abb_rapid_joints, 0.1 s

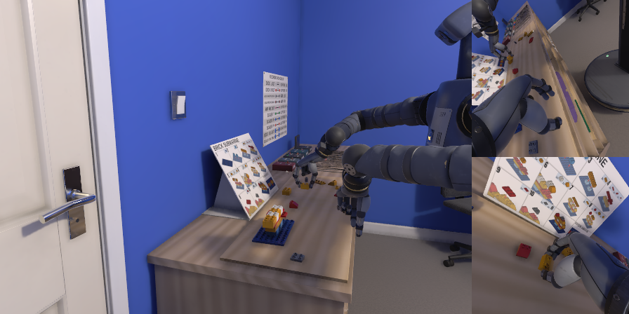R joints 73 54 -90 123 37 -85 93, 497 -219 92, 0 -1 -100, 94 -33 0, 25, tips 15 26 124, 24 66 126, 7 67 125, -10 42 56, -22 41 51. L joints 59 74 -73 124 105 -59 -54, 360 210 101, 0 0 -100, 7 100 0, 46, tips 15 -16 124, 23 -77 126, 6 -77 125, -10 -41 66, -22 -39 59. Torso joints 667. Base. Camera 496 1068 440, 21 -96 -18, -98 -21 -1
T_ROB_R: MoveAbsJ [72.6,53.9,-89.7,123.2,36.8,-85.3,92.8], vmax, fine, tool0;
T_ROB_R: g_MoveTo 25.1;
T_ROB_R: Set_thumb [14.6,26.3,124.2];
T_ROB_R: Set_index [23.6,65.8,125.6];
T_ROB_R: Set_middle [7.3,67.1,124.9];
T_ROB_R: Set_ring [-10.5,42.3,56.2];
T_ROB_R: Set_little [-22.0,41.4,50.9];
T_ROB_L: MoveAbsJ [59.1,73.5,-73.4,123.9,104.9,-59.1,-54.0], vmax, fine, tool0;
T_ROB_L: g_MoveTo 45.9;
T_ROB_L: Set_thumb [15.2,-16.4,124.2];
T_ROB_L: Set_index [23.4,-77.5,125.5];
T_ROB_L: Set_middle [5.7,-77.1,125.1];
T_ROB_L: Set_ring [-9.6,-40.8,65.6];
T_ROB_L: Set_little [-21.7,-39.3,59.2];
Set_torso [666.8];
Set_base [0.0,0.0,0.0];

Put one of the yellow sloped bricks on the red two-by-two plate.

T_ROB_R: MoveAbsJ [75.1,44.0,-89.9,118.2,38.6,-87.5,93.0], vmax, fine, tool0;
T_ROB_R: g_MoveTo 10.4;
T_ROB_R: Set_thumb [19.6,63.6,107.9];
T_ROB_R: Set_index [20.3,44.0,117.7];
T_ROB_R: Set_middle [5.8,48.2,117.0];
T_ROB_R: Set_ring [-10.2,42.2,56.3];
T_ROB_R: Set_little [-21.2,40.6,51.3];
T_ROB_L: MoveAbsJ [59.0,73.6,-73.4,123.9,104.9,-59.0,-54.1], vmax, fine, tool0;
T_ROB_L: g_MoveTo 46.0;
T_ROB_L: Set_thumb [15.2,-16.5,124.2];
T_ROB_L: Set_index [24.3,-78.0,125.5];
T_ROB_L: Set_middle [5.8,-77.2,125.0];
T_ROB_L: Set_ring [-9.6,-40.8,65.7];
T_ROB_L: Set_little [-21.5,-39.3,59.3];
Set_base [0.2,0.0,0.0];
